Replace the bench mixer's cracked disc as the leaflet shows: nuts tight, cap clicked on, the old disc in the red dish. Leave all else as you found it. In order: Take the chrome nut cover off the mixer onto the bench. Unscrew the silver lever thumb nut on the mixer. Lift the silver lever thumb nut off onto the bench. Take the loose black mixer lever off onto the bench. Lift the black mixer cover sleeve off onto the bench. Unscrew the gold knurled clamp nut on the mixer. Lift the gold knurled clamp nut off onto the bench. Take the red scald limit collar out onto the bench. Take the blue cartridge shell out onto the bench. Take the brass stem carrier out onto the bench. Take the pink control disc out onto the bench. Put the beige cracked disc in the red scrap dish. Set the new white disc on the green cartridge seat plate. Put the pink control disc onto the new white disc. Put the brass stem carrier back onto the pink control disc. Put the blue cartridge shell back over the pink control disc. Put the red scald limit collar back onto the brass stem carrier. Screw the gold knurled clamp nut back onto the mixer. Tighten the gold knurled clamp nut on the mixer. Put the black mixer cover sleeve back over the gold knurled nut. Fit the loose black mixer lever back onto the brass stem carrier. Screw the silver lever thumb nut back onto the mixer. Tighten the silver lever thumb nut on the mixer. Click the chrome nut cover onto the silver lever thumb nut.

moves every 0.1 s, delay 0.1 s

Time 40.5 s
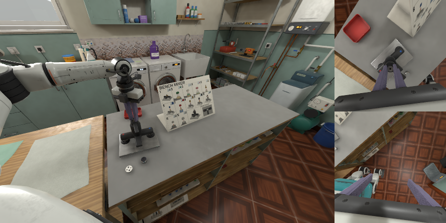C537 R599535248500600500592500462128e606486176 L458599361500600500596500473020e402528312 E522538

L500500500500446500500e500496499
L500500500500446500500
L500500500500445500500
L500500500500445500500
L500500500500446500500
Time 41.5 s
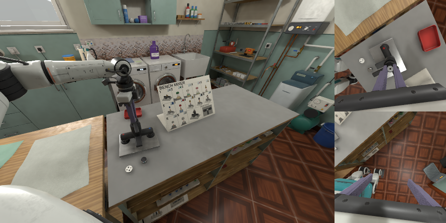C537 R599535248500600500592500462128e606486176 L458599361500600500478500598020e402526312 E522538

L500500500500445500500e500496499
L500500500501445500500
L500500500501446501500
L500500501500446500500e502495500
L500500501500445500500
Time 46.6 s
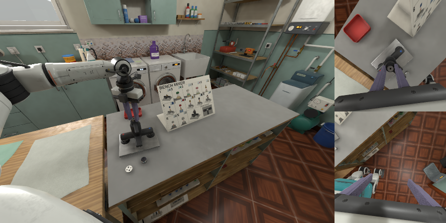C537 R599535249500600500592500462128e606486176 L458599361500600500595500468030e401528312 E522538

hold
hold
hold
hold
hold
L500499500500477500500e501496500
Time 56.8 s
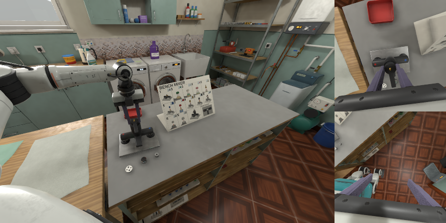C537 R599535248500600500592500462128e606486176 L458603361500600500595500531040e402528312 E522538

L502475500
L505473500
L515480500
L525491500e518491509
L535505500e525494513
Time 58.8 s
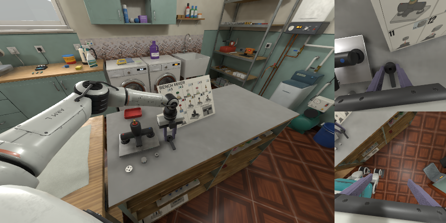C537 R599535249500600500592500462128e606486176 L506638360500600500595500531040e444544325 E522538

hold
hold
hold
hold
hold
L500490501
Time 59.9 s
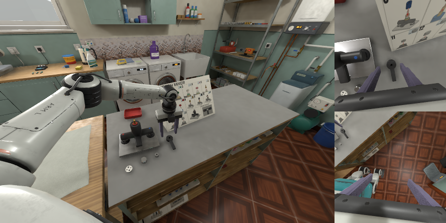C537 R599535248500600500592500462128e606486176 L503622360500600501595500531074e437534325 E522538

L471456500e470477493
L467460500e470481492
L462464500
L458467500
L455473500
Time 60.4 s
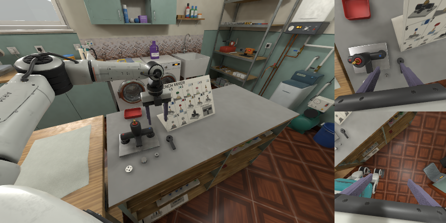C537 R599535248500600500592500462128e606486176 L485599360500600501595499531074e419524320 E522538

L453481500
L454495501
L459510501
L471526500
L484536500e491509496
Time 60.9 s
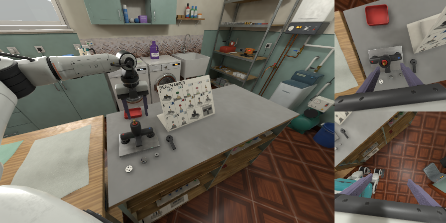C537 R599535249500600500592500462128e606486176 L461596361501600500595499531074e402527312 E522538

L493537500e499509501
L498531500
L499526500
L500520500
L500511500
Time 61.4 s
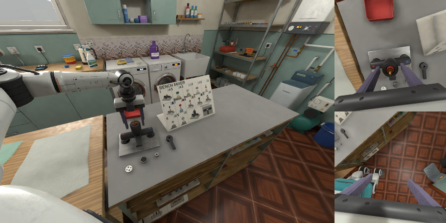C537 R599535249500600500592500462128e606486176 L458613361500600500595500531074e402532313 E522538

hold
hold
L501500500500500500473
hold
hold
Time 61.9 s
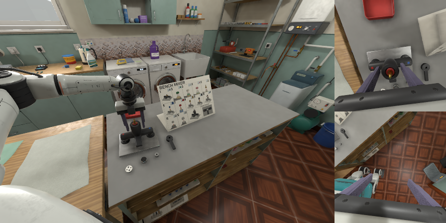C537 R599535248500600500592500462128e606486176 L458615361500600500595500531074e402532313 E522538

hold
hold
hold
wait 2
L500490500
L500481500
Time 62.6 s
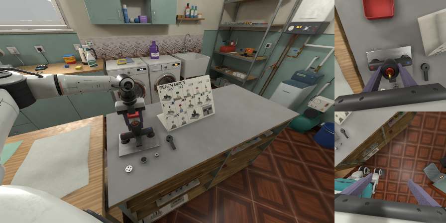C537 R599535248500600500592500462128e606486176 L458613361500600500595500531055e402532313 E522538

L500475500
L499473500
L500472501
L500472500
L500472500
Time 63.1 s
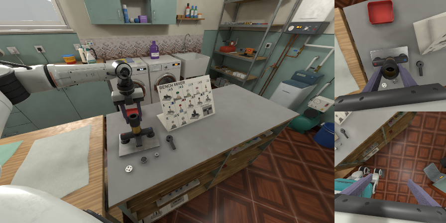C537 R599535248500600500592500462128e606486176 L458599361500600500595500531055e401527312 E522538

L499472500e501487498
L494475503
L486479506
L475494511
L466509516
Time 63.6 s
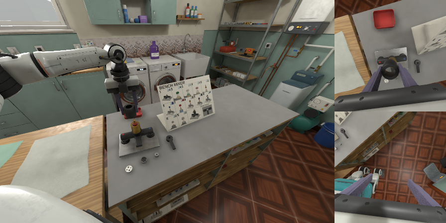C537 R599535249500600500592500462128e606486176 L452588364500600500595500531055e400524310 E522538

L462522518
L462529517
L464534516
L466536516
L468538515
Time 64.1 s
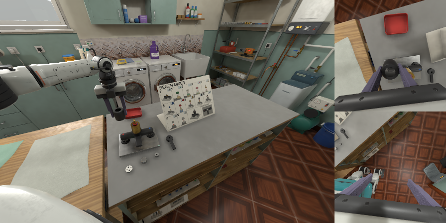C537 R599535249500600500592500462128e606486176 L432604373500600499595500531055e395531308 E522538

L471540513
L474543512e503511503
L478544511
L485540507
L492535504
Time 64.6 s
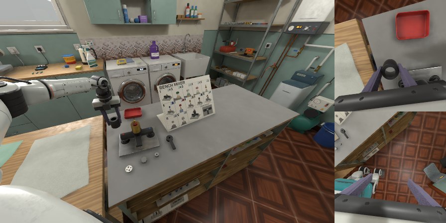C537 R599534248500600500592500462128e606486176 L419627379500600499595500531055e398539310 E522538

L497525502
L499515500500500500518
L500506500
hold
hold
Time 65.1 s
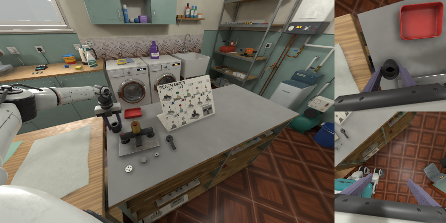C537 R599535249500600500592500462128e606486176 L418634379500600500595500531066e399542311 E522538

hold
hold
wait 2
L500491500
L500480500500500500489
L501468500
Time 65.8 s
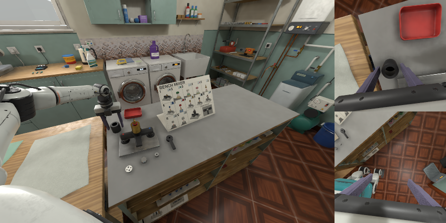C537 R599535248500600500592500462128e606486176 L418630379500600500595500531073e398540311 E522538

L504460499500501500500
L510457495500502500500
L518457491500502500500
L525459488500503500500e498484498
L530462486499503500500e501484499
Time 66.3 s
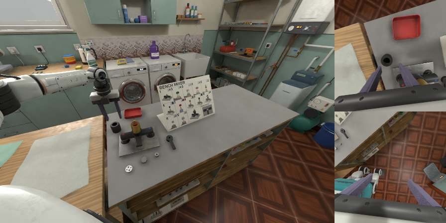C537 R599535248500600500592500462128e606486176 L426607376500600501596500527062e395532307 E522538

L534467484499504500500e503488501
L537471483499504500500e506489503
L540477482499504500500
L542485481499504500500
L541498482500504499500
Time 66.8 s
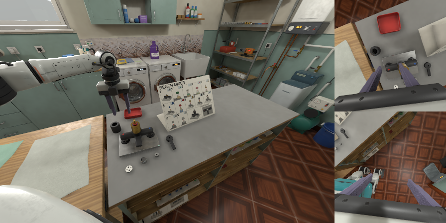C537 R599535249500600500592500462128e606486176 L446593366499600500598501520062e398527309 E522538

L535511484500504499500
L524525488499504500500
L515535493499504500500
L507536497500504499500e502509503
L502531499500503499500e501508502
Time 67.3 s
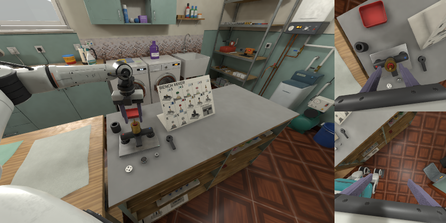C537 R599535248500600500592500462128e606486176 L458607361499600500599501512062e402530312 E522538

L499524500500503499500e500507501
L499518501e502505502
L500510501500501500500
hold
hold
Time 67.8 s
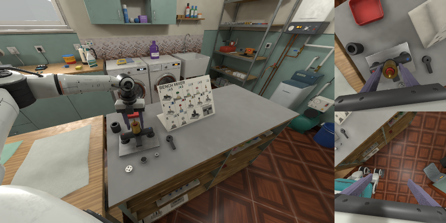C537 R599535249500600500592500462128e606486176 L458615361500600500600500509062e403532313 E522538

L500500500500500500474
hold
hold
hold
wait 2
L500499500501479500500
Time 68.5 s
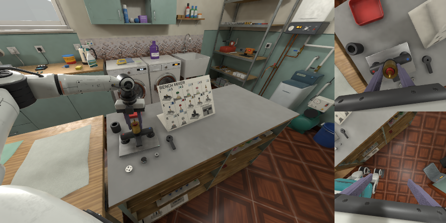C537 R599535248500600500592500462128e606486176 L458615361500600500600500509048e403532313 E522538

L500499500501458500500
L501499500501449500500
L501499500501448500500
L501499500501449500500e501495500
L501499500501450500500
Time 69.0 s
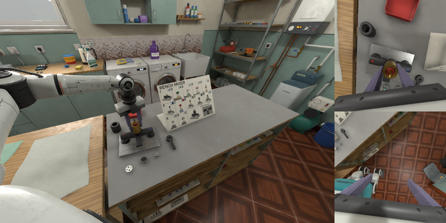C537 R599535248500600500592500462128e606486176 L458615361500600500563500578048e403531313 E522538

L501499500500450501500
L501499500500450501500
L501499500500450501500
L501499500500449501500
L501499500500449501500e502496501
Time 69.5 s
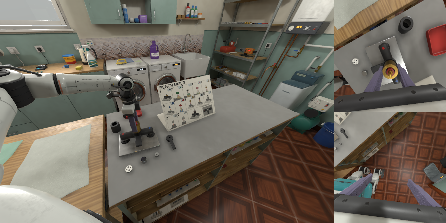C537 R599534249500600500592500462128e606486176 L458614361501600500472500596048e402531313 E522538

L501499500500450501500
L501499500500450501500
L501499500500450501500
L501499500500450501500e503496501
L501499501500449501500
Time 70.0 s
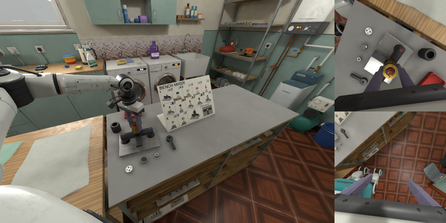C537 R599535248500600500592500462128e606486176 L458615361501600500405500533048e403530313 E522538

L500499501500449501500
L500499501500450501500
L500499500500450500500e502496501
L500499500499450500500
L500499500499450500500
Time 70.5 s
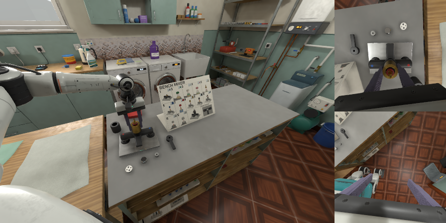C537 R599535248500600500592500462128e606486176 L458615361500600500419501441048e403529313 E522538

L500499500499449500500
L500499500499449500500
L500499500499449500500e503495501
L500499500500449500500
L500499500500453500510
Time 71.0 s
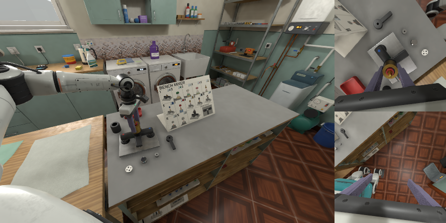C537 R599535248500600500592500462128e606486176 L458615361500600501503501400048e403528313 E522538

L500499500500471500500
hold
hold
hold
hold
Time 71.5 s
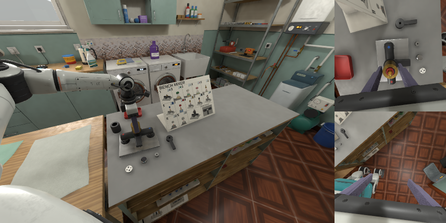C537 R599535249500600500592500462128e606486176 L458614361500600500537500407058e403527313 E522538

L500501500499523500500
L500501500499546500500
L500500500500554500500
L499500500500554500500e500500500
L499501499500555500500
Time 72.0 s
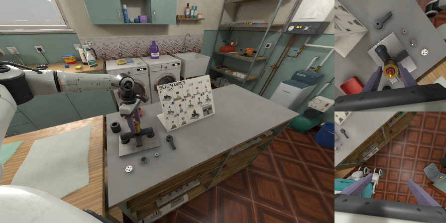C537 R599535249500600500592500462128e606486176 L458614361500600500463500407058e404528313 E522538

L500500500500555499500
L500500500500554500500
L500500500500554500500e500500500
L500500500500555500500
L500500500500555500500
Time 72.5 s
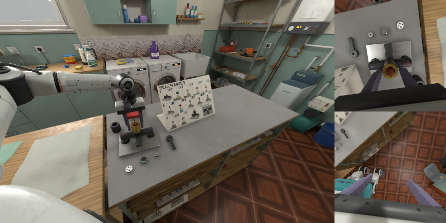C537 R599535249500600500592500462128e606486176 L458614361500600500401500485058e403529313 E522538

L500500500500554500500
L500500500500554499500e500499500
L500500500500554499500
L501500500500555500500
L500501500500555500500
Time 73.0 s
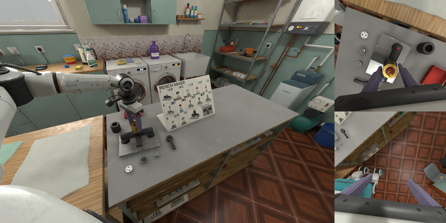C537 R599535249500600500592500462128e606486176 L458615361500600500437500578058e403530313 E522538

L500500500500554500500
L499500500500554500500
L500500500500554500500e500500500
L500500500500554500500
L500500500500555500500
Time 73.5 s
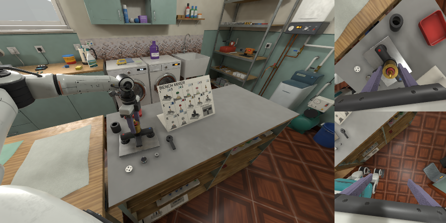C537 R599535248500600500592500462128e606486176 L458615361500600500535499594058e402532313 E522538

L499501500499555500500
L500500500500554500500e502498501
L500500500500554500500
L500499500500555500500
L499500500500555500500
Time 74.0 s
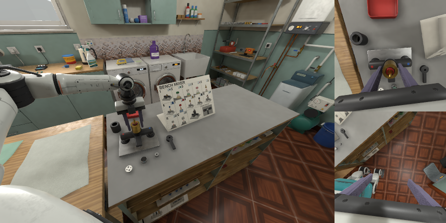C537 R599534249500600500592500462128e606486176 L458614361500600500599500517058e402532313 E522538

L500500500500550500500
L500500500500531500500
L500500500500511500500
hold
L500500500500500500479
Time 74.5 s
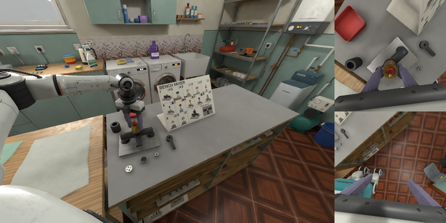C537 R599534248500600500592500462128e606486176 L458614361500600500595500468058e402533313 E522538

hold
hold
hold
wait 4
L500500500500476501500e502496501
L500500500500453501500
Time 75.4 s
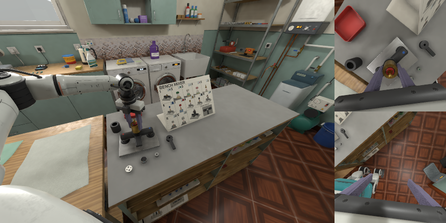C537 R599534248500600500592500462128e606486176 L458614361500600500596500473048e402532313 E522538

L500500500500446501500
L499500500500446501500
L499500500500446501500e501496500
L499500500500446501500
L500500500500445501500
